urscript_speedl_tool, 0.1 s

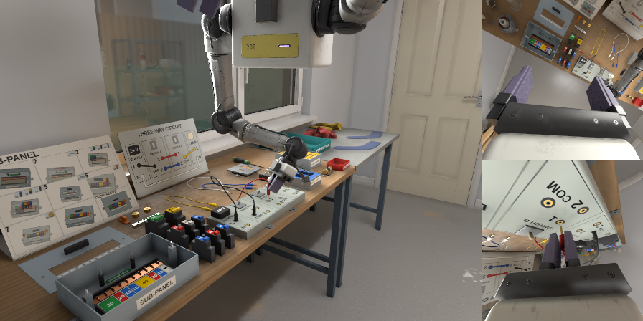R 115 457 1137, -52 82 -24, 39 -3 -92, 10. L -93 -111 776, -42 89 15, 32 0 95, 94. Base. Camera 1336, 0 29 96, 100 0 0

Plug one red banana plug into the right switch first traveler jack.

speedl(in_tool([0.020, -0.011, 0.024, 0.00, 0.00, 0.00]), a=5) # right
rq_move(255) # right
speedl(in_tool([0.000, 0.000, 0.000, 0.00, 0.00, 0.00]), a=5) # left
rq_move(0) # left
set_base([0.000, 0.000, 0.00])
